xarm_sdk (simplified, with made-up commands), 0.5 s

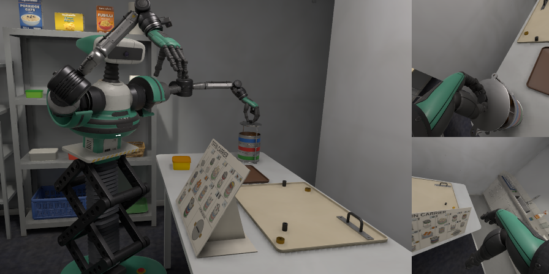R 495 -136 1275, 0 0 -100, 100 0 0, 96, tips 15 -12 123, 21 106 124, 4 106 125, -13 107 122, -28 104 102. L 312 808 994, 1 -3 -100, -96 -28 0, 17, tips 15 -30 124, 23 -62 126, 6 -63 125, -10 -43 56, -22 -42 51. Base. Camera 1206 -971 1312, -55 81 -21, 82 57 3
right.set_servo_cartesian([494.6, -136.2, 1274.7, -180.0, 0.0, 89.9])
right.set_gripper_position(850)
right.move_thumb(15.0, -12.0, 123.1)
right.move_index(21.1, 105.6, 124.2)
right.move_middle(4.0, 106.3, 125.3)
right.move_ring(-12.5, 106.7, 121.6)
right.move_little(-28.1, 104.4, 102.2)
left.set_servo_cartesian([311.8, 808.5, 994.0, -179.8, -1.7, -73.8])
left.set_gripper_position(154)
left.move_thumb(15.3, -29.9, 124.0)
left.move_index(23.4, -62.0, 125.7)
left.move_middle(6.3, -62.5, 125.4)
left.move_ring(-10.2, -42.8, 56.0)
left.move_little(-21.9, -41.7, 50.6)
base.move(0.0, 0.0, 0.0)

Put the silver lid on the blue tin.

right.set_servo_cartesian([494.5, -136.4, 1274.8, -180.0, 0.0, 89.9])
left.set_servo_cartesian([310.1, 807.2, 986.7, -179.3, -1.7, -73.8])
left.set_gripper_position(26)
left.move_thumb(17.3, -50.5, 117.1)
left.move_index(21.6, -51.0, 122.3)
left.move_middle(6.0, -52.6, 121.2)
left.move_ring(-10.6, -42.2, 55.8)
left.move_little(-21.2, -40.9, 51.4)
